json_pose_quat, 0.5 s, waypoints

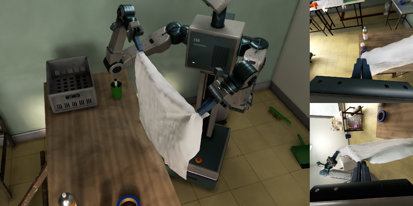R 502 -275 569, 60 60 -52, -36 -37 -85, 2. L 784 97 554, 51 -55 -66, -82 -53 -19, 2. Camera 1558 217 1298, -68 -27 -68, -37 93 0
{"right": {"position": [0.502, -0.275, 0.569], "rotation": [0.452, -0.806, 0.332, -0.188], "gripper": 0.002}, "left": {"position": [0.784, 0.097, 0.554], "rotation": [0.116, 0.780, -0.469, 0.398], "gripper": 0.002}}

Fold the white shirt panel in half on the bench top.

{"right": {"position": [0.511, -0.282, 0.559], "rotation": [0.443, -0.810, 0.335, -0.187], "gripper": 0.005}, "left": {"position": [0.791, 0.091, 0.544], "rotation": [0.109, 0.781, -0.463, 0.404], "gripper": 0.005}}
